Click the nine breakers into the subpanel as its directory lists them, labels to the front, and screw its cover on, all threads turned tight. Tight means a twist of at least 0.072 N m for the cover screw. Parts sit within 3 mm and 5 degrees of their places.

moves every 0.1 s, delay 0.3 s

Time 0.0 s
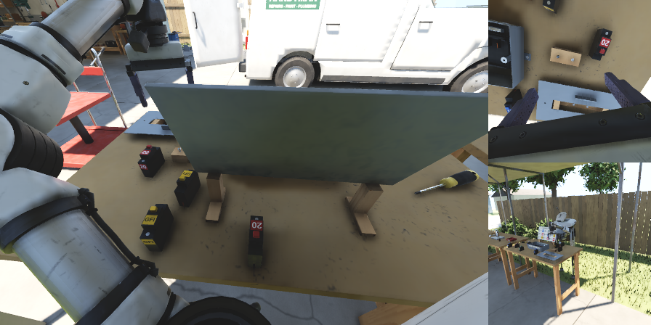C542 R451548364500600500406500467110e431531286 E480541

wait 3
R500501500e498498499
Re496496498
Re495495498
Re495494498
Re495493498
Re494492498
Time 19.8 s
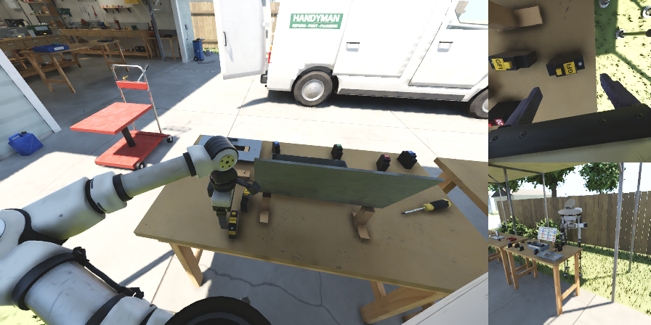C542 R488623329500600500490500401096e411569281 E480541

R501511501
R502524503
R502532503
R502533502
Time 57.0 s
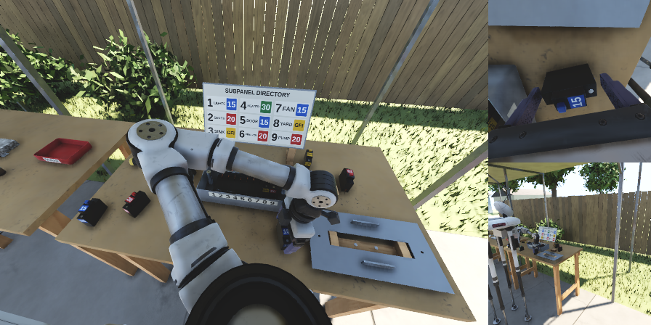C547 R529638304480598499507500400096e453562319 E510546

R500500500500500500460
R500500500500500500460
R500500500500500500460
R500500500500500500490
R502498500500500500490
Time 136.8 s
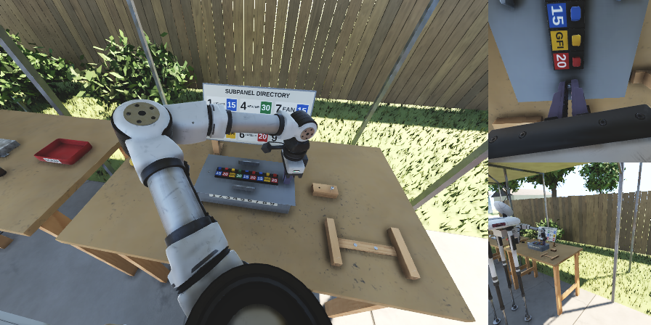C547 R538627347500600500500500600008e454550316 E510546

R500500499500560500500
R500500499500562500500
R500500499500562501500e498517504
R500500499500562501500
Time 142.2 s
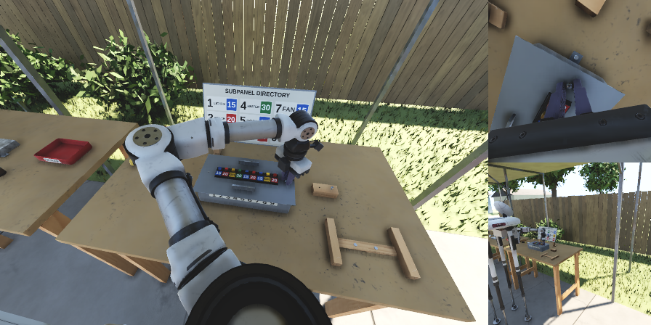C547 R538627347499600500563500422015e452565319 E510546

R500500500500439500500
R500500500500438500500e501490498
R500500500500438500500
R500500500500438500500
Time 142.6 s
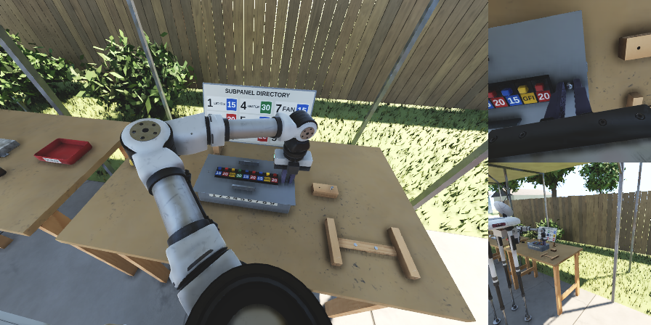C547 R538627347500600500600500501015e452561318 E510546

R500500500500439500500
R500499500500439501500e503487498
R500499500500442500500
R500500500500463500500
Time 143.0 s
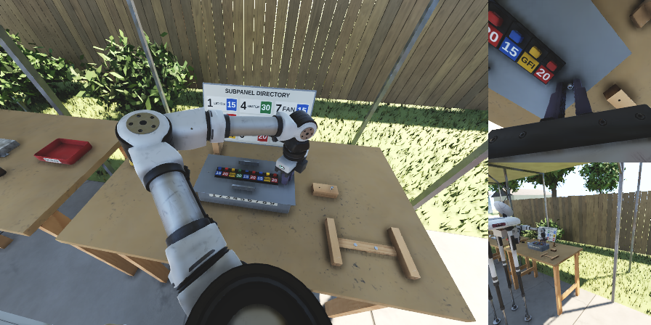C547 R538627347500600500561500579015e453556317 E510546

R500501500500486500500
R500500500
hold
R500500500500500500485
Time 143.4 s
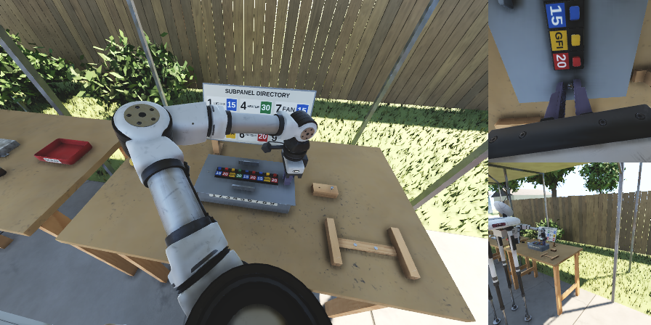C547 R538627347500600500500500600015e454551316 E510546

R500500500
hold
hold
hold
hold
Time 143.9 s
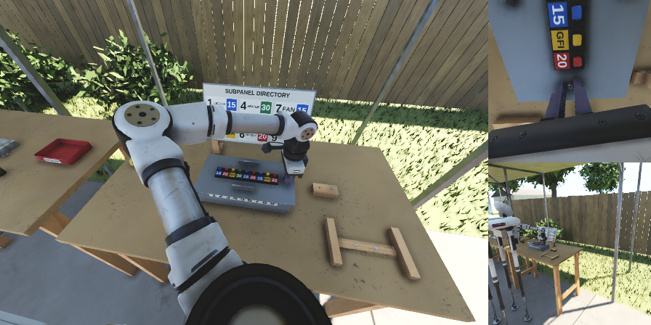C547 R538627347500600500499500600011e454551316 E510546

R500500499500505500500
R500500499500525500500
R500500499500548500500
R500500499500559500500
R500500499500562500500
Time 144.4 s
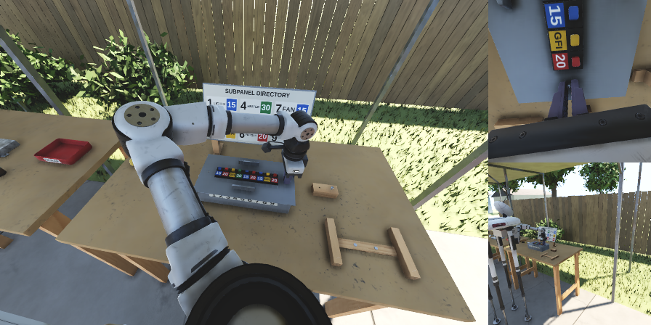C547 R538627347500600501506499600008e454551316 E510546

R500500499500562500500e497516503
R500500499500563500500
R500500499500563500500
R500500499500562501500
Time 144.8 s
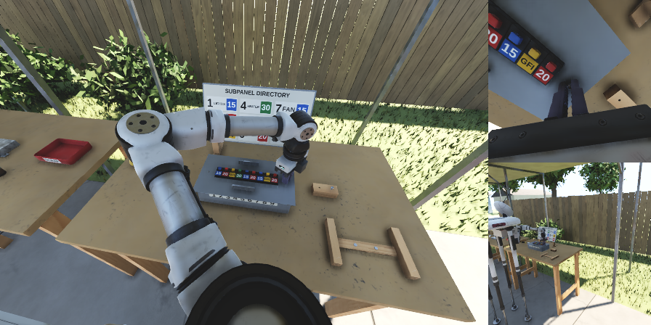C547 R538627347500600501578500562008e453555317 E510546

R500500499500562501500
R499500499499562500500
R499500499499563500500e499514502
R499500499500563500500
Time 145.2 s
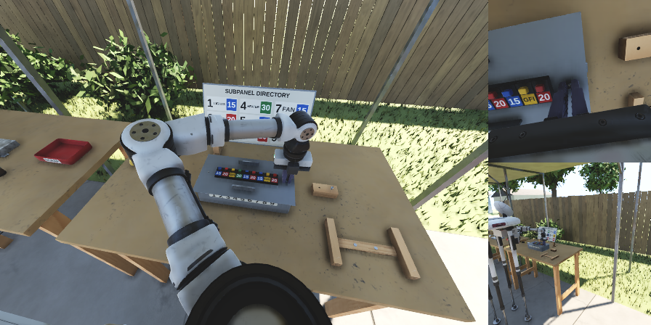C547 R538627347500600501597500478008e452561318 E510546

R499500499500562500500
R499500499500562500500
R499500499500562501500
R499500499500563501500
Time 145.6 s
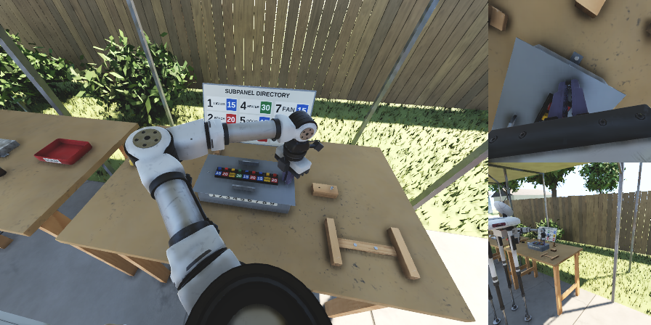C547 R538627347500600500543500410008e451566319 E510546

R499500499500563501500
R499500499500562500500e500510501
R499500499500562500500
R499500499500562500500
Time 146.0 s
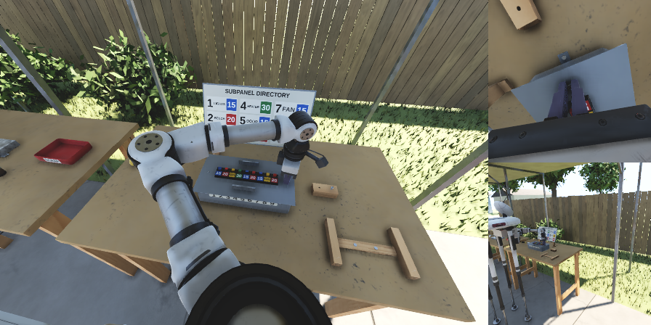C547 R538627347500600500456500410008e451569319 E510546

R499500500500562501500
R499500500500563501500
R499500500500563500500
R499500500500562500500e499508500
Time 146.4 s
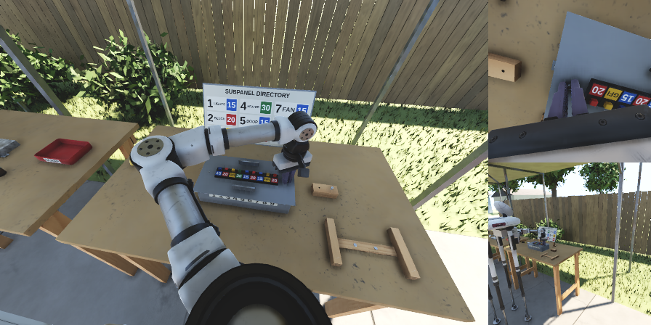C547 R538628347500600500402500478008e451572319 E510546

R500500500500561500500
R500500500500557500500
R500500499500537500500
hold
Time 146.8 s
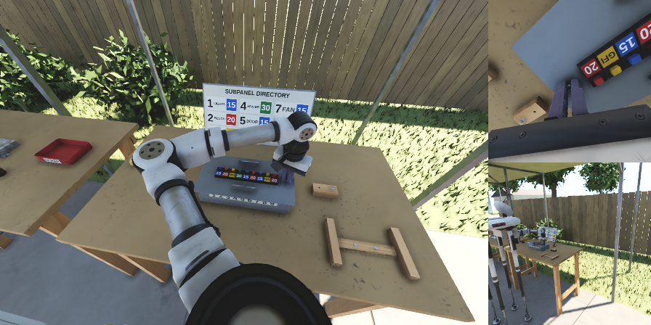C547 R538628347500600500423500564008e451575320 E510546

hold
R500500499500500500500
R500500499500500500510
R500500499500500500507
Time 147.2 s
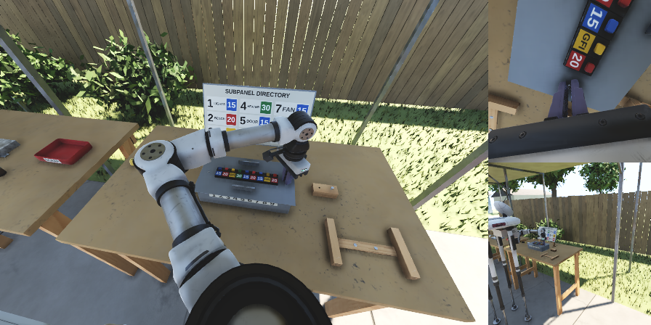C547 R538628347500600500457500590008e451576320 E510546

hold
hold
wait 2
R500500501500495500500
R500500501500475500500
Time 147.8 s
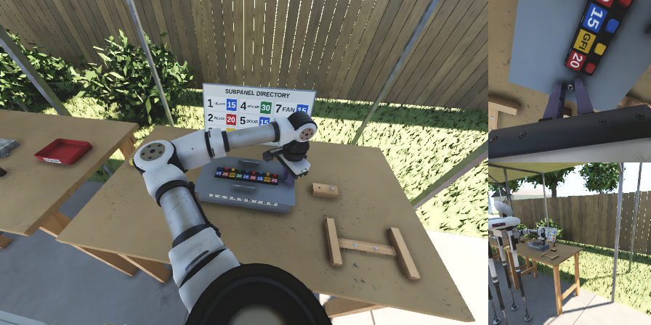C547 R538628347500600500458500591015e451576320 E510546

R500500500500453500500
R500500499500441500500
R500500500500438500500e500498500
R500500500499438500500
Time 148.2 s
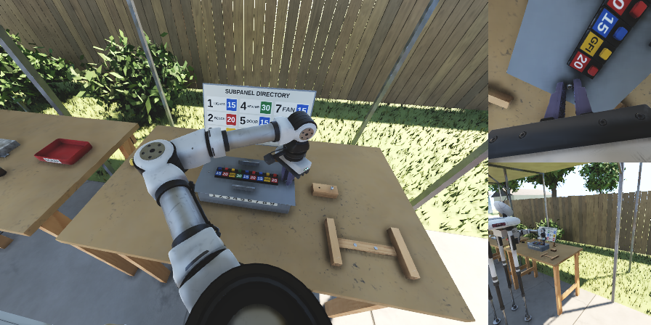C547 R538628347500600500437500578015e451576320 E510546

R500500500499438500500
R500500500500438500500
R500499500500439500500
R500499500500439500500
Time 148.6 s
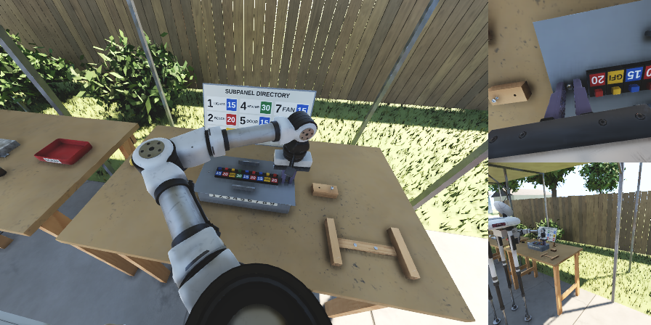C547 R538628347500600500400500499015e451574320 E510546

R500500500500438500500
R500500500500438500500
R500500500500438500500
R500500500500439500500e499496499
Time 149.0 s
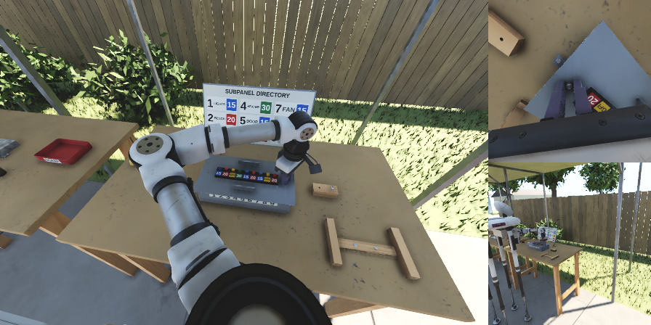C547 R538627347500600500438500422015e451571319 E510546

R500500500500439500500
R500500500500438500500
R500500500500438500500
R500500500500438500500
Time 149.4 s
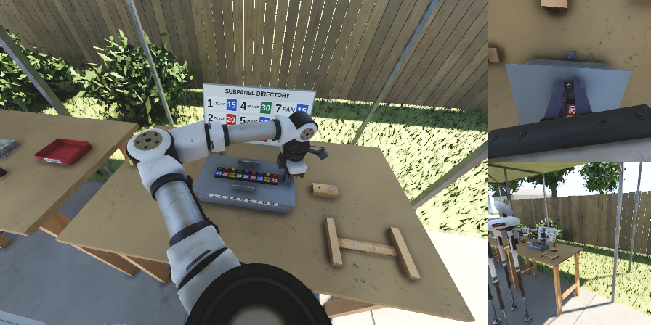C547 R538627347500600500523500403015e451568319 E510546

R500500500500439500500
R500500500500439500500
R500500500500438500500
R500500500500438500500e500491498
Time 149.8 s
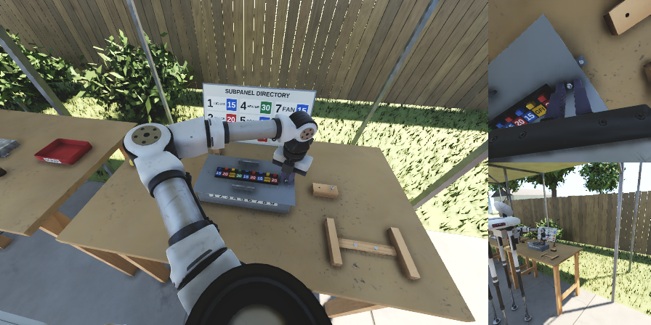C547 R538627347500600500591500458015e452564319 E510546

R500500500500438500500
R500500500500439500500
R500500500500439500500
R500500500500438500500
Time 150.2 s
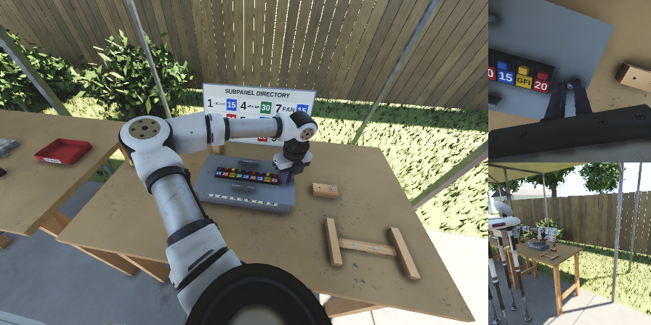C547 R538628347500600500590500544015e452559318 E510546

R500500500500442500500
R500500500500463500500
hold
R500499500500498500500
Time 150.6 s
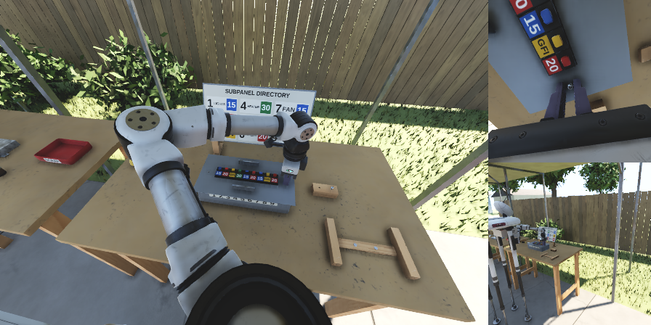C547 R538627347500600500522500598015e453553317 E510546

hold
R500500500500500500485
hold
hold
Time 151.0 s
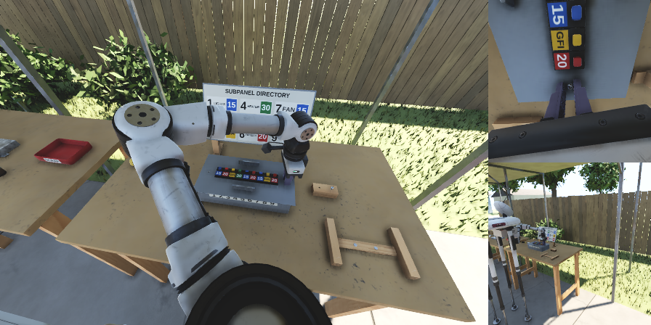C547 R538627347500600500500500600015e454551316 E510546

hold
hold
hold
R500500499500504500500e499505501
R500500499500525500500
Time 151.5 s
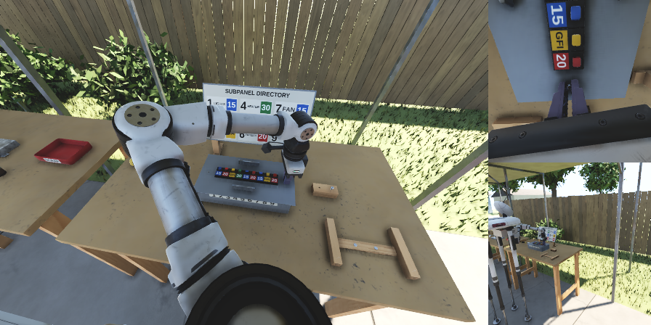C547 R538627347500600500500500600008e454551316 E510546

R500500499500548500500
R500500499500560500500
R500500499500562500500
R500500499500562500500
R500500499500562500500
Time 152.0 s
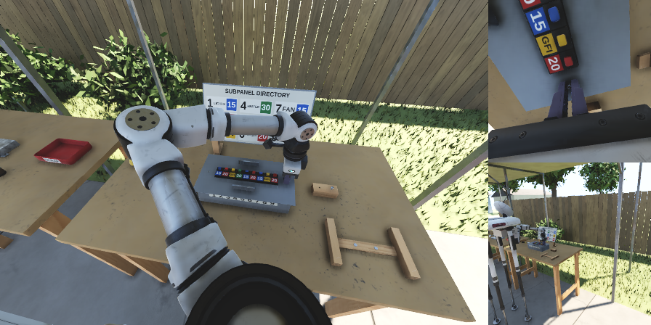C547 R538627347500600501533499594008e453554317 E510546

R500500499500562501500e498515503
R500500499500563501500
R500500499499563500500
R499500499499562500500
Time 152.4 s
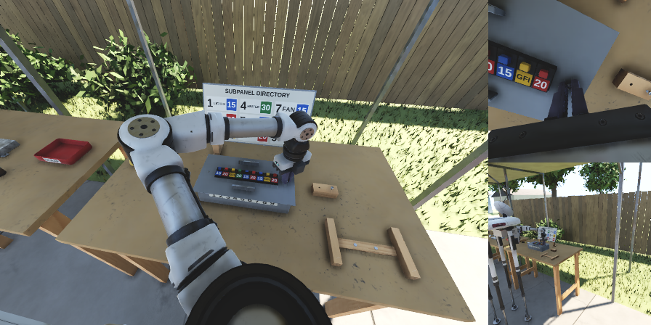C547 R538627347500600500594500533008e452559318 E510546

R499500499500562500500
R499500499500562500500
R499499499500562500500
R499499499500563501500
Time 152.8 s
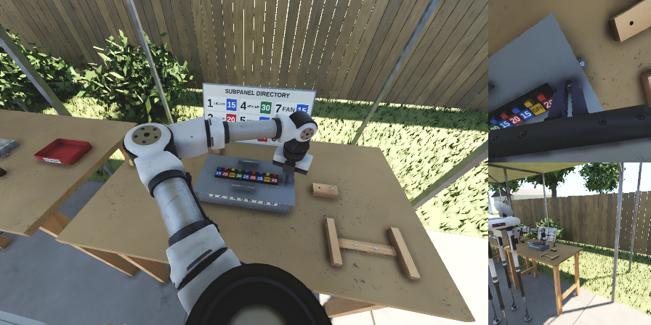C547 R538628347500600500584500446008e452564319 E510546

R499499499500563501500e501510502
R499499499500562501500
R499499499500562500500
R499499499500562500500
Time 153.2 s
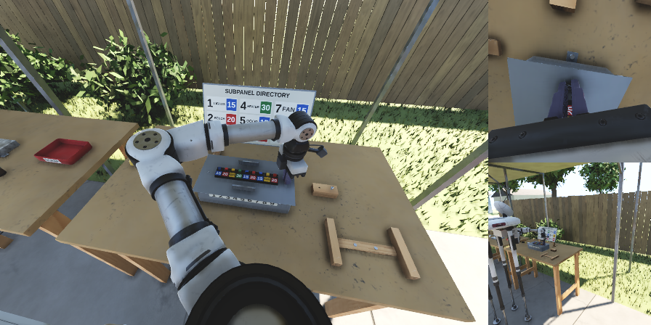C547 R538628347500600500511500401008e451567319 E510546

R499499499500562500500
R499499499500562501500
R499499500500562501500
R499499500500562501500
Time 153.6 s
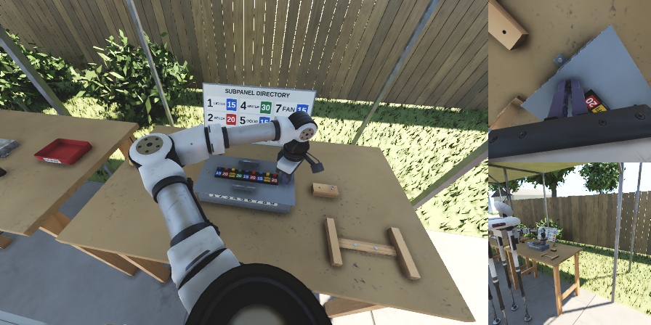C547 R538628347500600500429501430008e451571319 E510546

R499499500500562500500e501509501
R499499500500562500500
R500499500500562500500
R500499499500557500500
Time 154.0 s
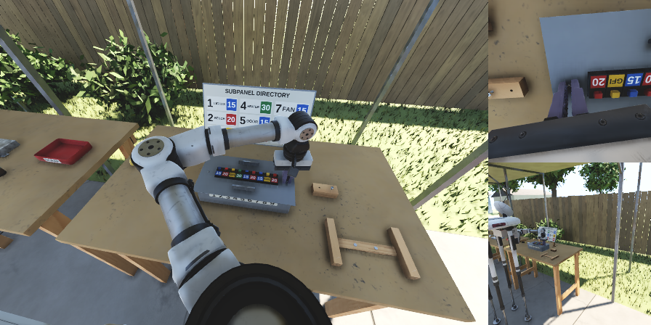C547 R538628347500600500401500512008e451573320 E510546

R500499499500537500500
hold
hold
hold
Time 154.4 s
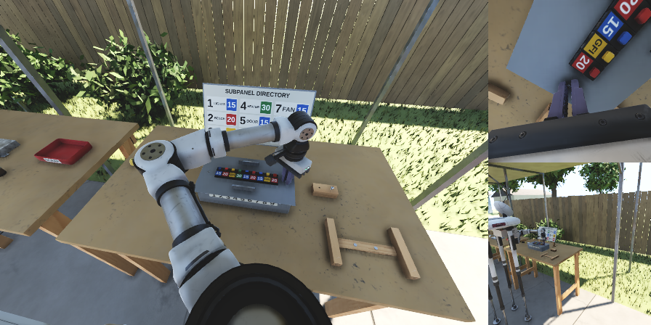C547 R538628347500600500446500584008e451576320 E510546

R500499499500500500510
R500499499500500500507
hold
hold
R500500501500486500500
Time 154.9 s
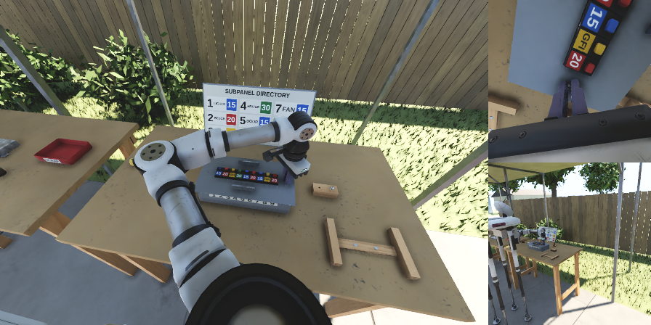C547 R538628347500600500457500590008e451576320 E510546

R500500501500462500500
R500500500500445500500
R500500499500440500500e501496500
R500500500500439500500
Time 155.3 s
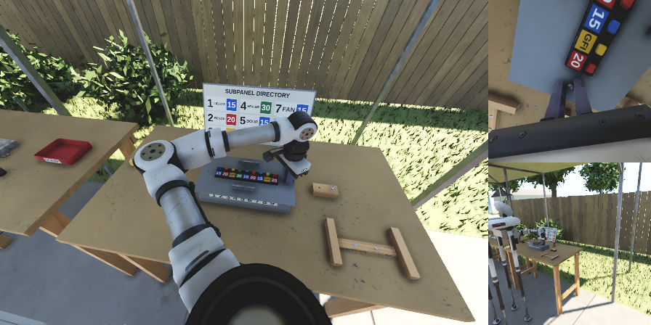C547 R538627347500600500451500587015e451576320 E510546

R500500500500438500500
R500500500499438500500
R500500500499438500500
R500500500500438500500e501496500
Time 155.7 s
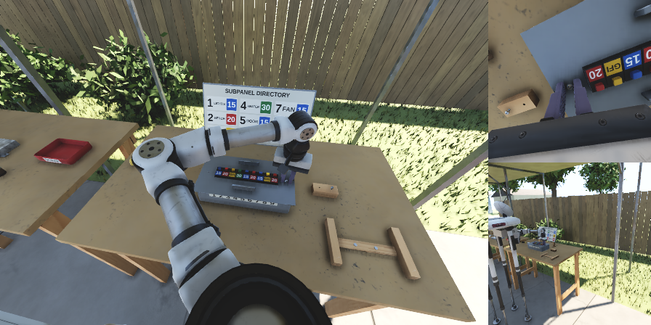C547 R538627347500600500403500522015e451574320 E510546

R500500500500439500500
R500500500500439500500
R500500500500438500500
R500500500500438500500
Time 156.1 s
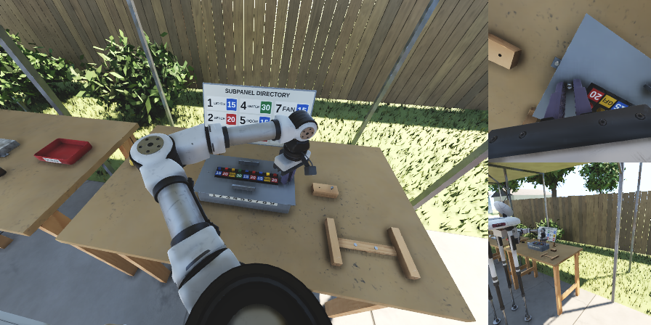C547 R538627347500600500422500437015e451571320 E510546

R500500500500438500500e500493499
R500500500500438500500
R500500500500439500500
R500500500500439500500
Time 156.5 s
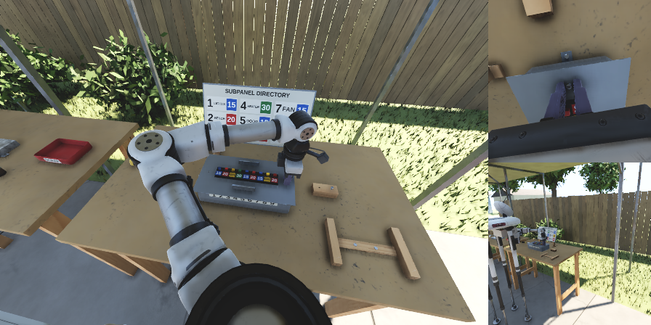C547 R538627347500600500501500400015e451568319 E510546

R500500500500438500500e501493499
R500500500500438500500
R500500500500439500500
R500500500500439500500
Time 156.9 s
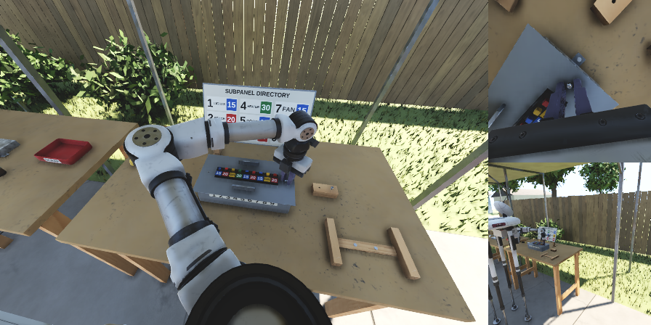C547 R538627347500600500579500438015e452564319 E510546

R500500500500438500500
R500500500500438500500
R500500500500438500500e502489498
R500500500500439500500
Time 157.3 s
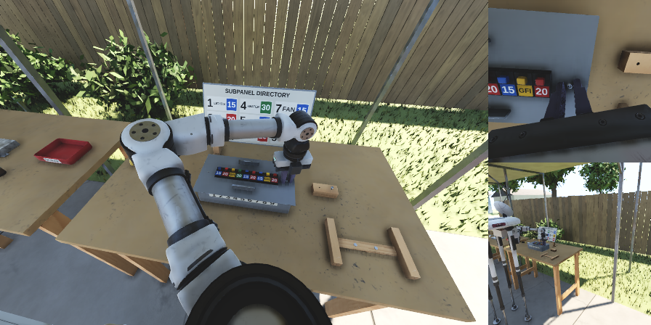C547 R538627347500600500597500523015e452560318 E510546

R500500500500439500500
R500499500500452500500
R500499499499475500500
R500500500
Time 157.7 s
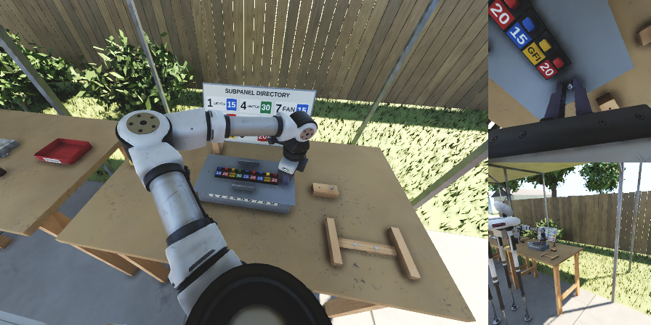C547 R538627347500600500543500590015e453555317 E510546

hold
hold
R500500500500500500485
hold
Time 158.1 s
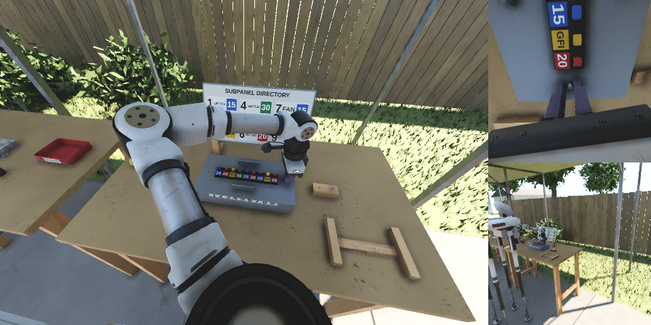C547 R538627347500600500499500600015e454552316 E510546

hold
hold
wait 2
R500500499500514500500
R500500499500538500500
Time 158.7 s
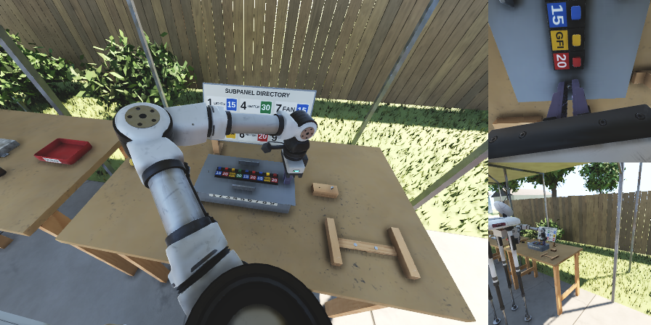C547 R538627347500600500499500600008e454552316 E510546

R500500499500555500500
R500500499500561500500e496517503
R500500499500562500500
R500500499500562500500
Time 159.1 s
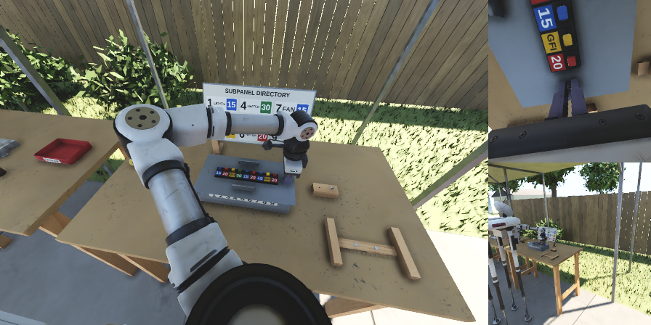C547 R538627347500600500524500597007e454553317 E510546

R500500499500562500500
R500500499500563500500
R500500499500563500500
R499500499500562500500
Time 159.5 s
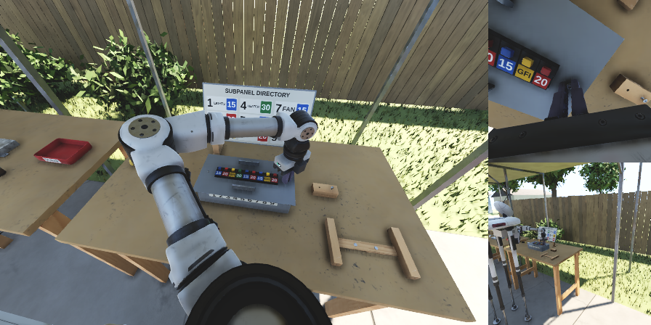C547 R538627347500600500590500543007e452559318 E510546

R499500499499562500500
R499500499499562500500
R499500499500562500500e500513502
R499500499500562500500
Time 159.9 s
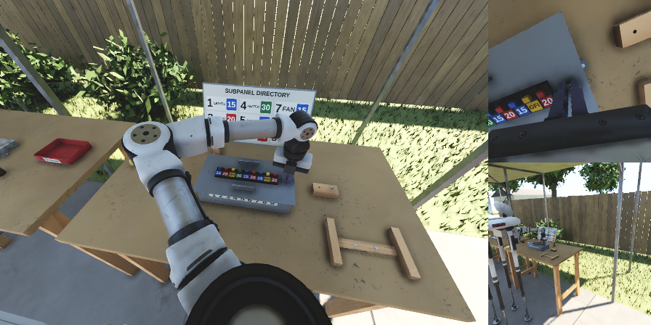C547 R538627347500600501590500456007e452563318 E510546

R499500499500563501500
R499500499500563501500
R499500499500562500500
R499500499500562500500
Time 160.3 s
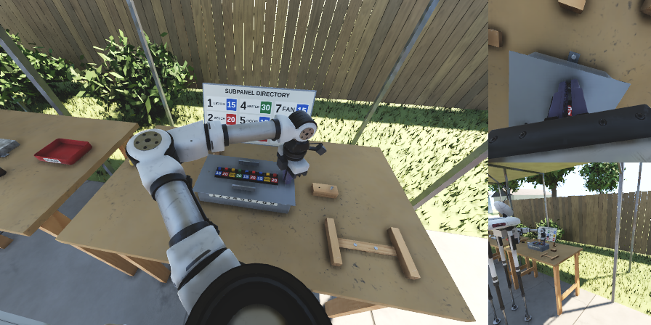C547 R538627347501600500522500402007e451568319 E510546

R499500499500562501500
R499500499500562501500
R499500499500563500500e501509501
R499500500500563500500
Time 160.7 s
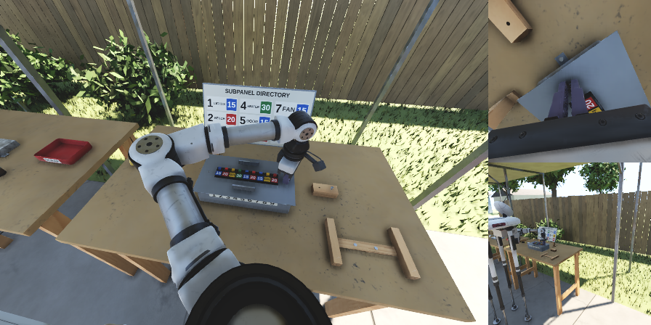C547 R538627347501600500437501422007e451571319 E510546

R499500500500562500500
R499500500500562501500
R500500500500562501500
R500500500500562500500
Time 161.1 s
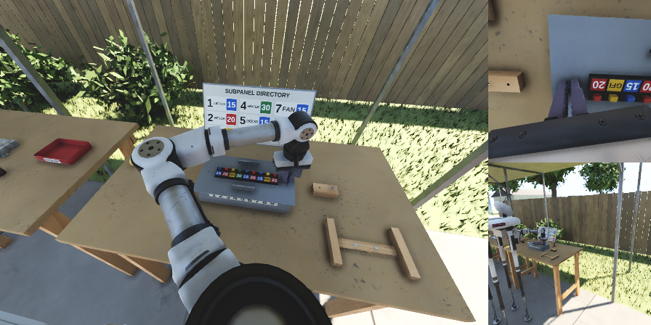C547 R538627347500600500400500501007e451574320 E510546

R500500499500548500500
R500500499500524500500
hold
hold
